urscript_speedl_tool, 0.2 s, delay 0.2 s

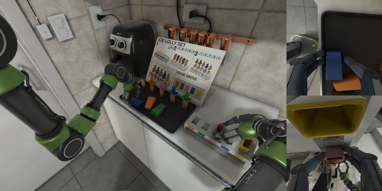R 266 490 315, -47 77 44, -69 0 -72, 41, tips 0 -29 145, 12 29 146, -12 30 146. L -109 540 587, -1 100 0, 72 0 70, 49, tips 0 33 145, 12 -33 147, -12 -32 146. Base. Camera 1489, -6 66 75, 100 9 0

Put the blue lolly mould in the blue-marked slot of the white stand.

speedl(in_tool([0.000, 0.002, 0.000, 0.00, 0.00, 0.00]), a=5) # right
rq_move(202) # right
set_thumb([0.000, -0.018, 0.006]) # right
set_index([0.000, 0.013, 0.003]) # right
set_middle([0.000, 0.015, 0.003]) # right
speedl(in_tool([0.002, 0.001, -0.001, 0.00, 0.00, 0.00]), a=5) # left
rq_move(169) # left
set_thumb([0.000, -0.029, 0.000]) # left
set_index([0.000, 0.031, -0.003]) # left
set_middle([0.000, 0.025, 0.000]) # left
set_base([0.000, 0.000, 0.00])
